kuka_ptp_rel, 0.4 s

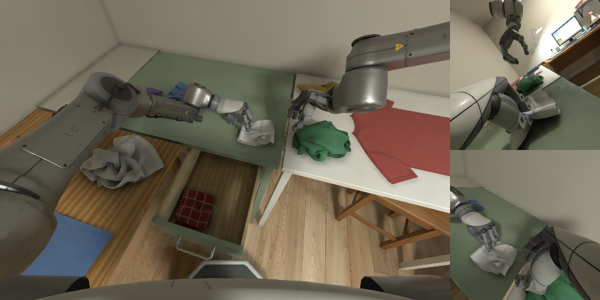R joints 106 73 -118 119 -126 37 -80, 572 -221 939, 2 26 -97, 100 -9 0, 34, tips 14 25 134, 25 76 135, 7 76 135, -11 76 132. L joints 77 21 -120 51 27 55 51, 666 -88 807, -9 -51 -86, 15 84 -52, 0, tips 17 -41 135, 26 -53 135, 9 -54 137, -11 -51 131. Torso joints 690. Base. Head 0 53. Camera 130 -1 1380, 59 0 -80, 0 -100 0

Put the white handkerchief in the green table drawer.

L: PTP_REL {A1 0.79, A2 0.32, A3 -0.04, A4 1.09, A5 -0.25, A6 -0.81, A7 0.59}
L: GRIP(0.1)
L: SET_thumb({thumb_x 1.2, thumb_y -4.7, thumb_z -3.9})
L: SET_index({index_x -1.0, index_y 2.1, index_z -1.7})
L: SET_middle({middle_x 0.0, middle_y 0.8, middle_z -1.2})
